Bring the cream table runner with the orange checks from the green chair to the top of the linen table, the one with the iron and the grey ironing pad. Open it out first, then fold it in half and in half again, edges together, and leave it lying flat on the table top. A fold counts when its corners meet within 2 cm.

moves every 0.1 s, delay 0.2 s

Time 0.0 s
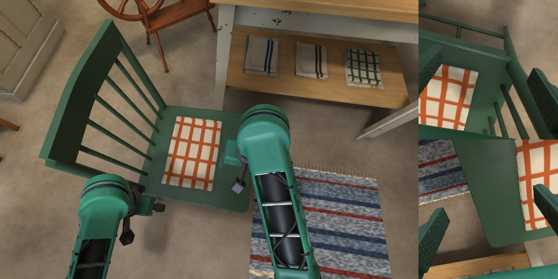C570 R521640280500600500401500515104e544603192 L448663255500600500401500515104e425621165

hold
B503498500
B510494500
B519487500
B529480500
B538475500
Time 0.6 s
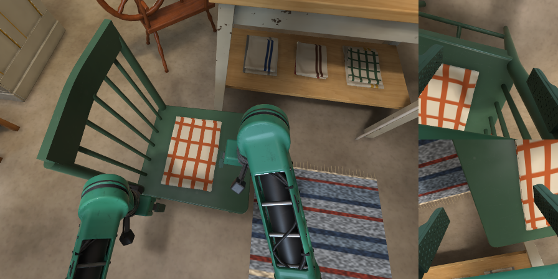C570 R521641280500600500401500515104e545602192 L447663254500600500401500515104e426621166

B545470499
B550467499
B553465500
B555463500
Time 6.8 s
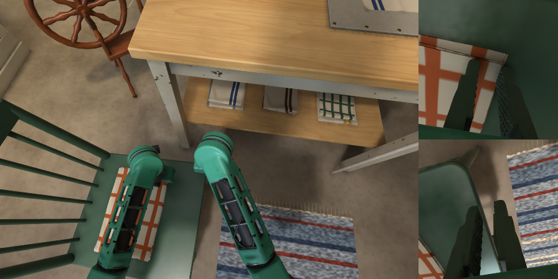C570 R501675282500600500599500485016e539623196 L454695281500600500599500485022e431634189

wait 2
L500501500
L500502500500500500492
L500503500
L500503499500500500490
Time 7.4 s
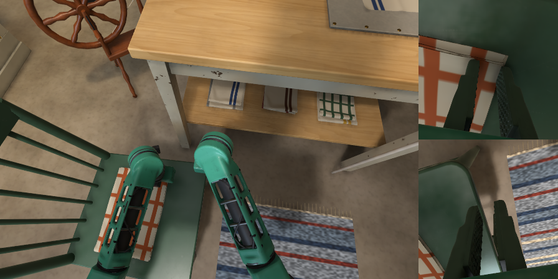C570 R501675282500600500599500485016e539623196 L454696281500600500599500485022e431634189

L500503499
L500504499
L500504500500500500492
L500503499500500501494
L500503499
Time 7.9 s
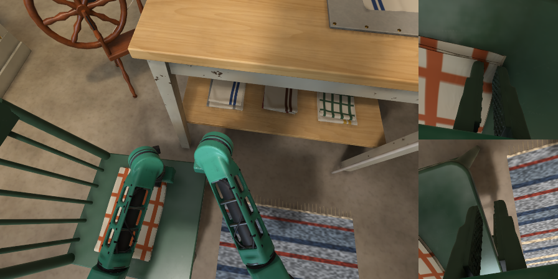C570 R501675282500600500599500485016e539623196 L455696281500600500599500485011e431634189

hold
hold
L498499498
L496495498500500499490
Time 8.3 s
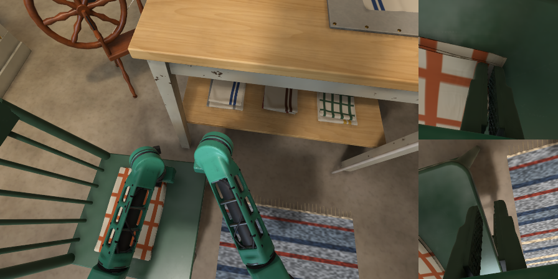C570 R501675282500600500599500485016e539623196 L454696281499600500599501485005e431634189

L493489497
L491484497
L490479498
L489480498
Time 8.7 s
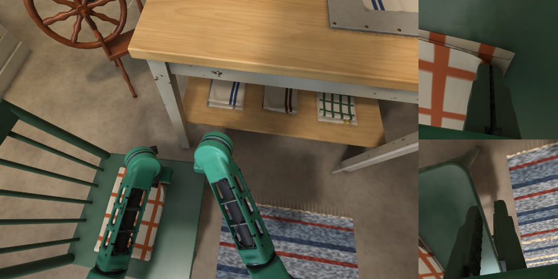C570 R501675282500600500599500485016e539623196 L452692280500600500599500485001e431634188

L492485498
L494490498
hold
L499498500
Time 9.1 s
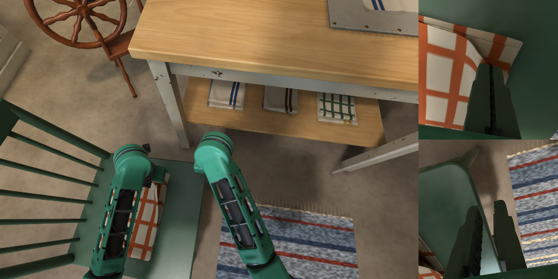C570 R501675282500600500599500485016e539623196 L448686279500600500599500485001e431633186

hold
hold
hold
hold
R495501500 L497499499
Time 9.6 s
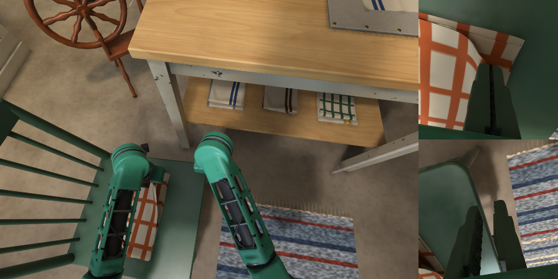C570 R501675282500600500599500485016e539623196 L448685279500600500599500485001e431633186

R489503500 L492498497
R480506500 L485495494
R471508501 L478493492
R463509501 L472491489
R458511501 L469490488
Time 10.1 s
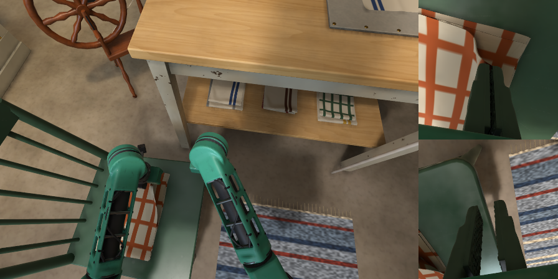C570 R496677282500600500599500485016e536623199 L444684277500600501599500485001e431633183

R456512501 L467490488499500501500
R456512500 L468489488
R457511501 L468489488
R458511501 L468490488
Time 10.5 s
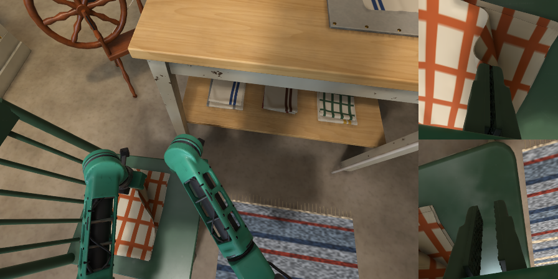C570 R478681283501600499599499485016e529620205 L431680272500600500599500485001e433632179

R461510501 L471491489
R467509501 L475492491
R476506500 L482494493
R485504500 L489496495
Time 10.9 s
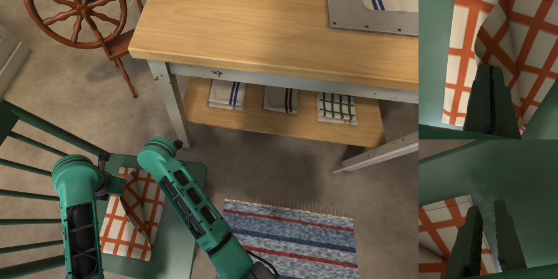C570 R461686283501600499599499485016e520616211 L418675268500600500599500485001e435631177

R494502500 L496498498
hold
hold
L500500500
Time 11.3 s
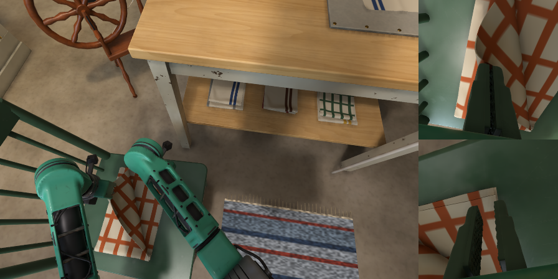C570 R456687283500600500599500485016e517614212 L414674266500600500599500485001e436631177

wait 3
R500500500
R499501500500500500506
R498506497
R497511495
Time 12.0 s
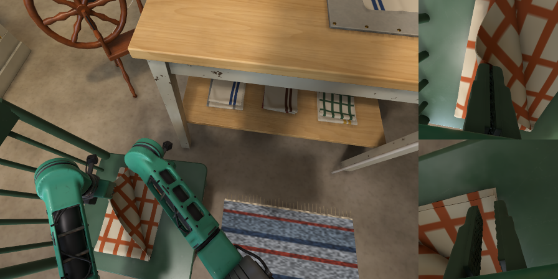C570 R456687283500600500599500485016e517614212 L414674266500600500599500485001e436631176

R496515494
R495515495
R497513496
R500510498
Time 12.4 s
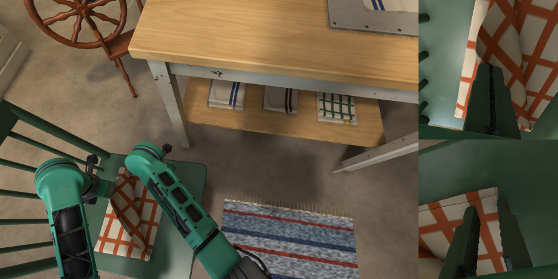C570 R455692281500600500599500485022e516615211 L414674266500600500599500485001e436631176

R500506500
hold
R500502500
hold
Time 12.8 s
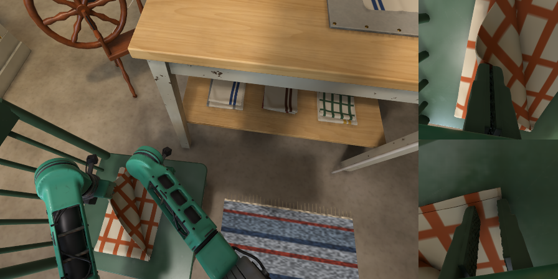C570 R454696281500600500599500485022e516615211 L414674266500600500599500485001e436631176

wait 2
R500502500500500500492
R500503500500500500490
R501504500500500500490
hold
R501505499
R501505499500500500491
R500504499500500500494
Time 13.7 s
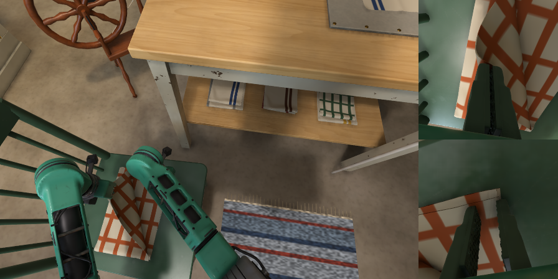C570 R454696281500600500599500485015e516615211 L414674266500600500599500485001e436631176

hold
R500502499500500500495
hold
hold
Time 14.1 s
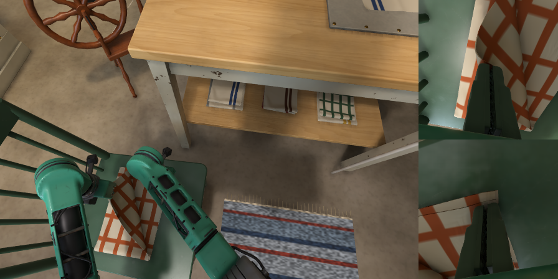C570 R454697281500600500599500485001e516615211 L414674266500600500599500485001e436631176

R501498499
R500495499
R500493500
R499494500500500500522
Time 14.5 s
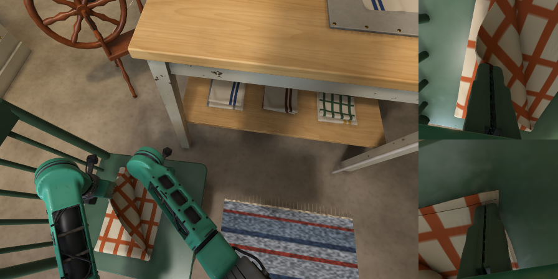C570 R454696281500600500599500485000e516616211 L414674266500600500599500485001e436631176

R499496500
hold
R500500500
hold
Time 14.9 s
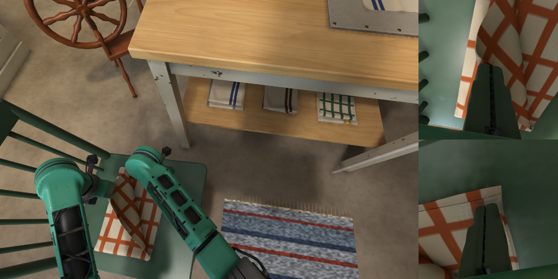C570 R454694281500600500599500485000e516615211 L414674266500600500599500485001e436631176

hold
hold
hold
hold
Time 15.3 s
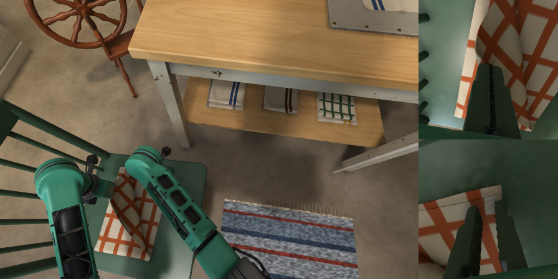C570 R454694281500600500599500485022e516615211 L414674266500600500599500485001e436631176

R500503500
R500506500
R500506500
R500504500
hold
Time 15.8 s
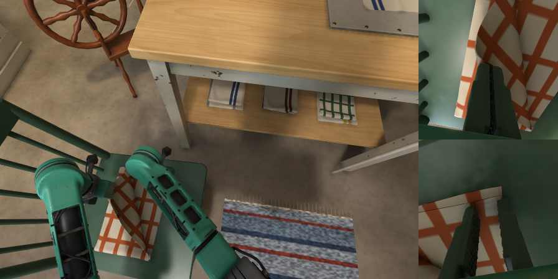C570 R454696281500600500599500485022e516615211 L414674266500600500599500485001e436631176

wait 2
R500503500499501500492
R500504500
R500504499500500500490
R501505499
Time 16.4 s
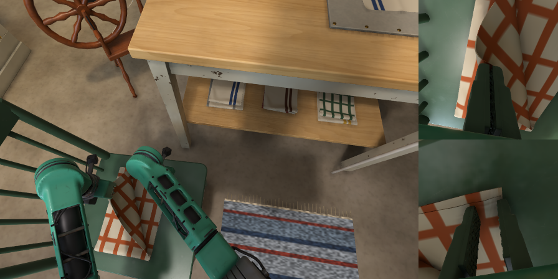C570 R454696281500600500599500485022e516615212 L414674266500600500599500485001e436631176

R501505498500500500492
R502505499500500500494
hold
hold
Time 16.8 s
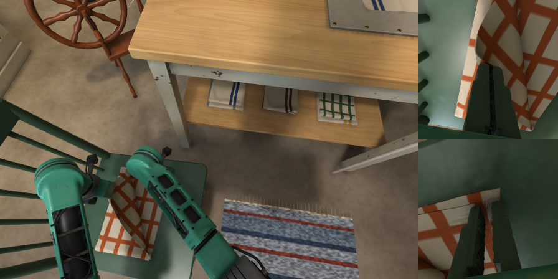C570 R454697281500600500599500485004e516615212 L414674266500600500599500485001e436631176

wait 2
R501503499 L500499500
R501501499e500498500 L500497500e500499500
R501497499e500494500 L500493500e500495500
R501492499e500490500 L500489500e500490500
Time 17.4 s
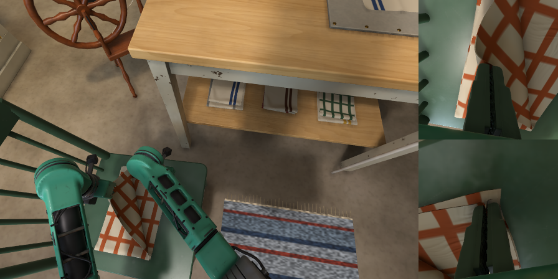C570 R454697281500600500599500485003e516615212 L414674266500600500599500485001e436631176

R500486500500500500495e500486500 L500486500e500485500
R500483500e500483501 L500484500e500483500
R500479501e500482500 L500480500e500481500
R500476500e500481500 L500476501e500481501
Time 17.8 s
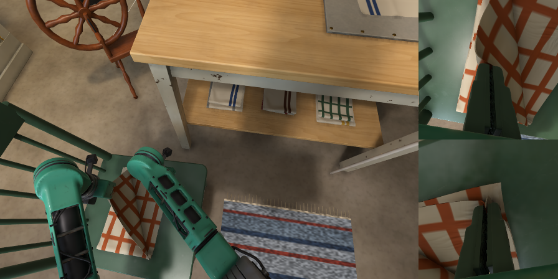C570 R454697281500600500599500485003e516615211 L414673266500600500599500485001e436631177

R500477500e500480500 L500477500e500480501
R500479500e500480500 L500479500e500480500
R500479500e500480500 L500479500e500480500
R500480500e499480501 L500481500e500480500
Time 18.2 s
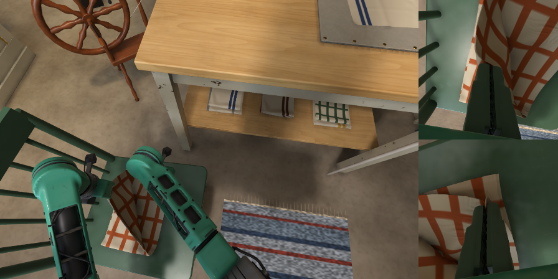C570 R454696281500600500599500485002e516615211 L414672266500600500599500485001e436631177

R500481500e499480501 L500481500e500480499
R500481500e500480500 L500481500e500480499
R500478500e500480500 L500478500e500480500
R500479500e500480500 L500479500e500480500
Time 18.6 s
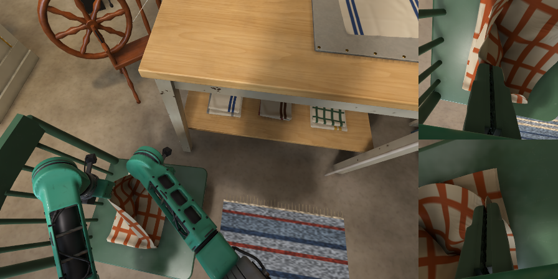C570 R454696281500600500599500485002e516615211 L414672266500600500599500485001e436631177

R500481500e499480501 L500481500e500480500
R500481500e499480501 L500481500e500480500
R500481500e500480501 L500481500e500480500
R500480500e500480500 L500480500e500480500
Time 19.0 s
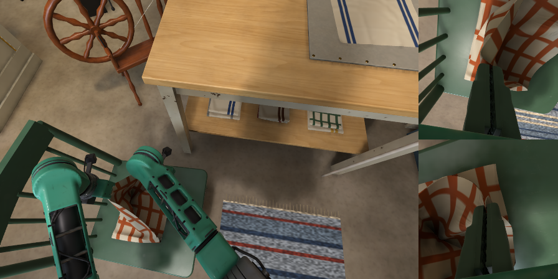C570 R454696281500600500599500485002e516615211 L414672266500600500599500485001e436631177

R500481500e500480500 L500481500e500480500
R500480500e500480500 L500480500e500480500
R500480500e500480500 L500480500e500480500
R500479500e500480500 L500479500e500480500
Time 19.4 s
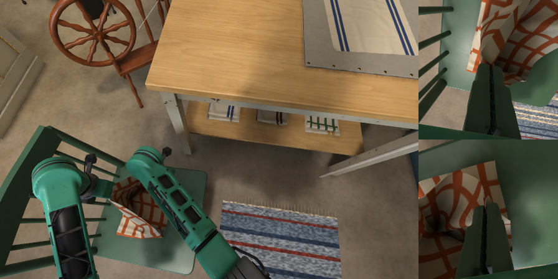C570 R454696281500600500599500485002e516615211 L414672266500600500599500485001e436631177

R500480500e500480501 L500480500e500480500
R500480500e500480501 L500480500e500480500
R500480500e500480500 L500480500e500480500
R500479500e500480500 L500479500e500480500
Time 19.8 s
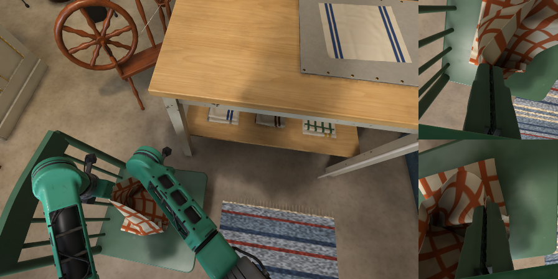C570 R454696281500600500599500485002e516615211 L414672266500600500599500485001e436631177

R500481500e499480501 L500481500e500480500
R500482500e499481501 L500482500e500481500
R500481500e500481500 L500481500e500481500
R500480500e500481500 L500480500e500481500
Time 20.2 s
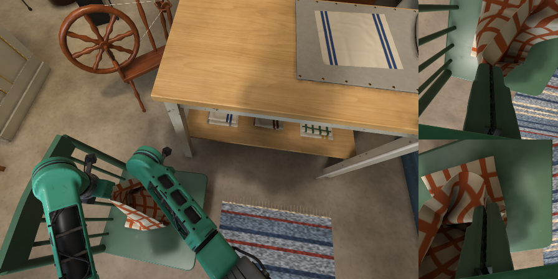C570 R454696281500600500599500485002e516615211 L414672266500600500599500485001e436631177

R500480500e500481500 L500480500e500481500
R500481500e500481500 L500481500e500481500
R500481500e499481501 L500481500e500481500
R500482500e499481501 L500482500e500481500
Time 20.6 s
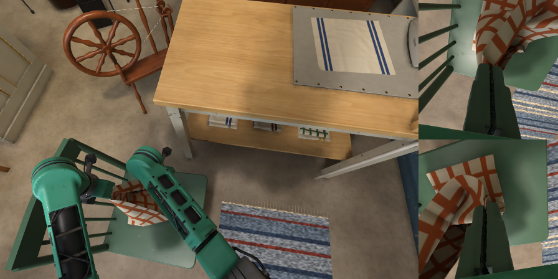C570 R454695281500600500599500485002e516615211 L414672266500600500599500485001e436631177

R500482500e499481501 L500482500e500481500
R500481500e500481500 L499481500e500481500
R500480500e500481500 L500480500e500481500
R500481500e500481500 L500481500e500481500
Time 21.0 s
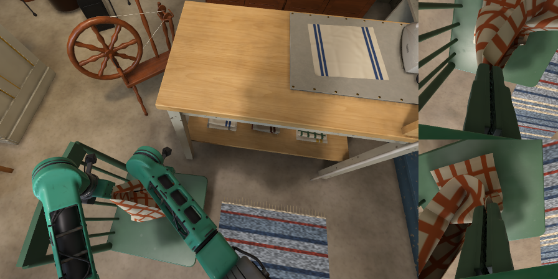C570 R454696281500600500599500485002e516615211 L414672266500600500599500485001e436631177

R500482500e500481500 L500481500e500481500
R500482500e499481501 L500482500e500481500
R500481500e500481501 L500482500e500481500
R500481500e500481500 L500482500e500481500
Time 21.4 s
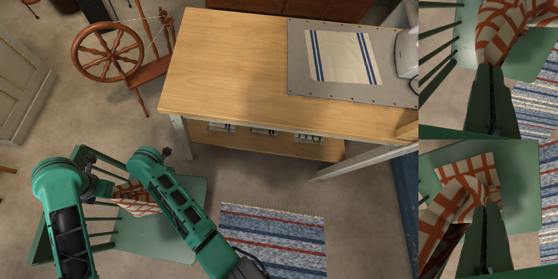C570 R454696281500600500599500485002e516615211 L414672266500600500599500485001e436631177

R500480500e500481500 L500480500e500481500
R500482500e500481501 L500481500e500481500
R500483500e499481501 L500482500e500481499
R500486500e499481501 L500486500e500481499
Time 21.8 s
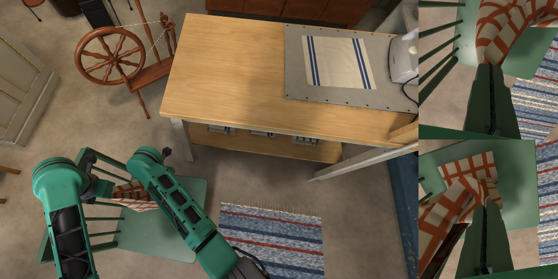C570 R454696281500600500599500485002e516615211 L414672266500600500599500485001e436631177

R500489500e499484501 L500489500e500485499
R500492500e499490501 L500492500e500490499
hold
R500498500
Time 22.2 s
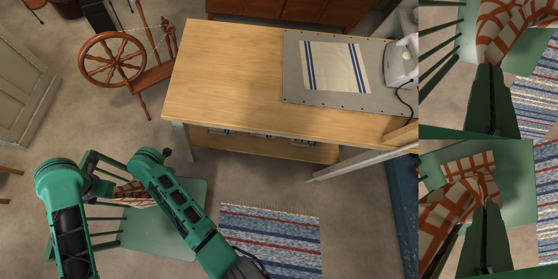C570 R454697281500600500599500485002e516615212 L414674266500600500599500485001e436631176

hold
hold
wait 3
R504498500 L502498502501500500500
R509495501501500500500 L504496504
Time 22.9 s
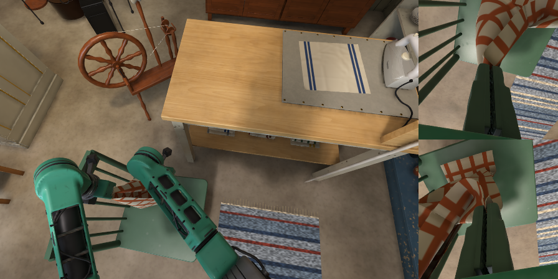C570 R454697281500600500599500485002e516615211 L414673266500600500599500485001e436631176

R516491502502501499500 L508494506502499499500
R521487502503501499500 L512492508503499499500
R528482503504501499500 L516489511505499499500
R535479503505501499500 L519487513505499499500
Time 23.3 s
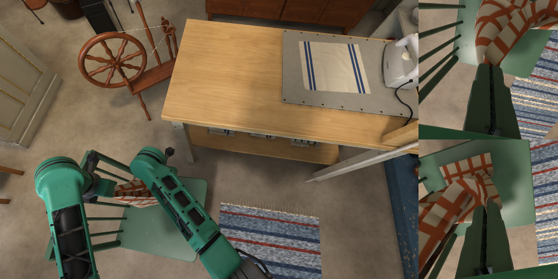C570 R458694281500600502599500484002e520618208 L417672268501600502599500486001e435631177

R541475504506501499500 L522485516506499499500
R544473505506501499500 L524483518507499499500
R545472505506502499500 L525483518507499498500
R546472505507502499500 L525483518507499498500
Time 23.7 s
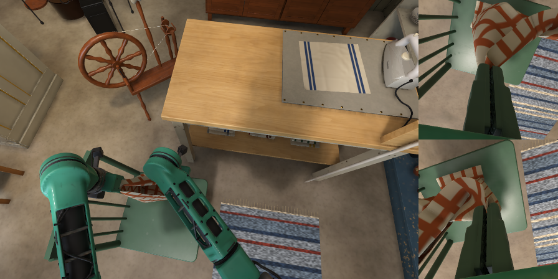C570 R473685283501599510599501483002e531623199 L425666274502600510599500487001e434631178

R546472505507501499500 L525482518507498498500
R546472505506501499500 L525482518507498498500
R545472506506502499500 L524483518507499499500
R545471506507502498500 L524483518507499499500
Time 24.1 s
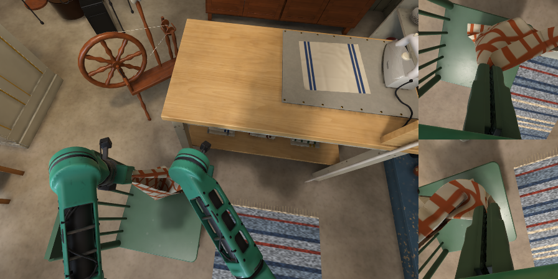C570 R493673285502598520598502481002e540625190 L435659281504598520599498489001e432631181

R546472505507502498500 L525482518507499498500
R546472505507501499500 L525482518507499498500
R546472505507501499500 L525483518507499499500
R546472505507502499500 L525483518507498499500
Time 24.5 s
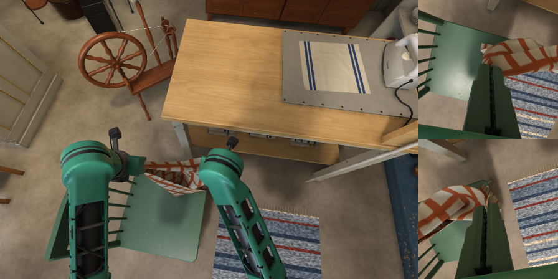C570 R512661287504596529598502479002e545625183 L446652289505595529599497490001e431631186

R545472505506502499500 L524483518507498498500
R545471505506502499500 L524482518507499498500
R542474505506501499500 L522483517506499499500
R539476504506501499500 L521484515506499499500
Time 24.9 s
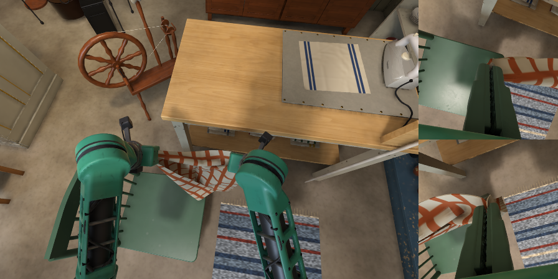C570 R531649289505592538597504478002e548625178 L456645296507592539600496492001e432631192

R532480504505501499500 L517488513505499499500
R524484503504501499500 L513491510504499499500
R517489502503501499500 L509493507503499499500
R512493501 L506495504
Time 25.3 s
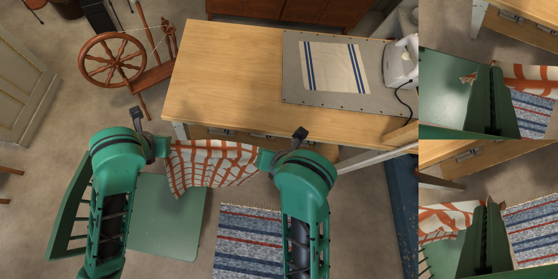C570 R546640290507589545597505477002e548624177 L464639302507589546600496493001e433631197

L503498502
hold
R500500500
hold
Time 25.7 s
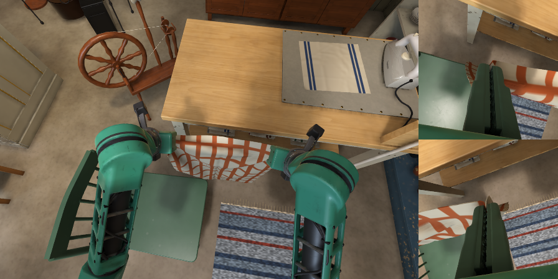C570 R550637291508588547597504476002e549624177 L466637304508588548600495494001e434631198

hold
hold
hold
hold
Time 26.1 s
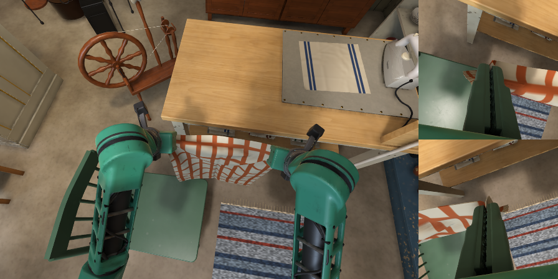C570 R550637291508588547597504476002e549624177 L466637304508588548600495494001e434631198

hold
hold
hold
hold
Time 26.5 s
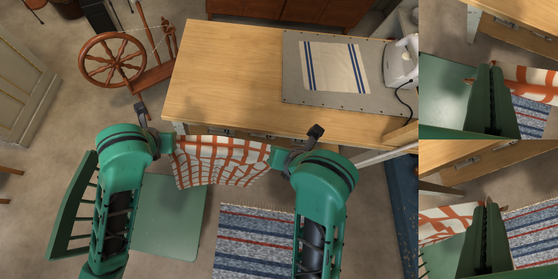C570 R550637291508588547597504476002e549624177 L466637304508588548600495494001e434631198

hold
hold
hold
hold
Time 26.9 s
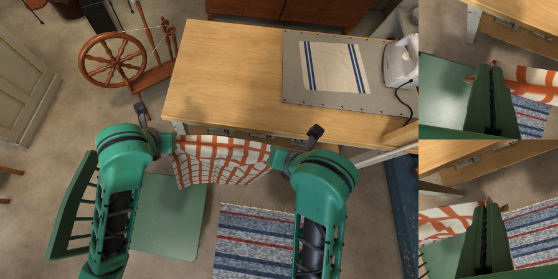C570 R550637291508588547597504476002e549624177 L466637304508588548600495494001e434631198

hold
hold
hold
hold
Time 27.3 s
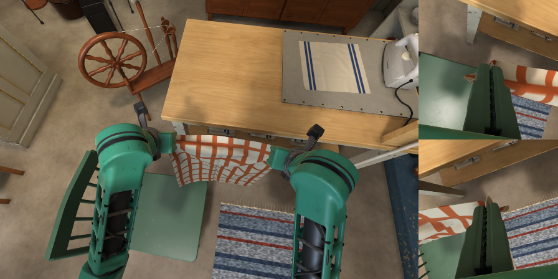C570 R550637291508588547597504476002e549624177 L466637304508588548600495494001e434631198

hold
hold
hold
hold
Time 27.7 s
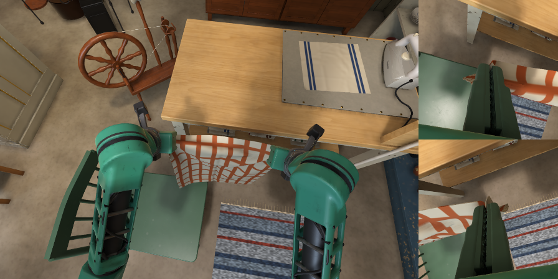C570 R550637291508588547597504476002e549624177 L466637304508588548600495494001e434631198

hold
hold
hold
hold
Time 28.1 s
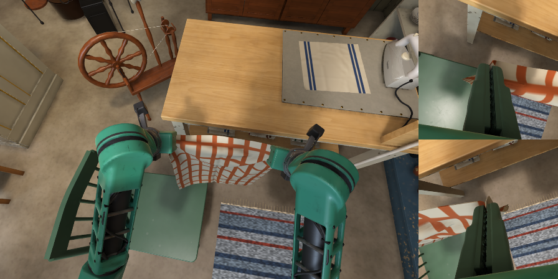C570 R550637291508588547597504476002e549624177 L466637304508588548600495494001e434631198

hold
hold
hold
hold
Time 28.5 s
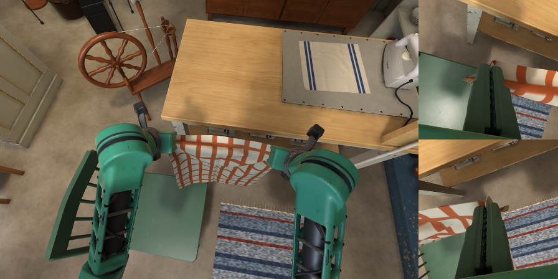C570 R550637291508588547597504476002e549624177 L466637304508588548600495494001e434631198

hold
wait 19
B504500500
B510500500
B518501500
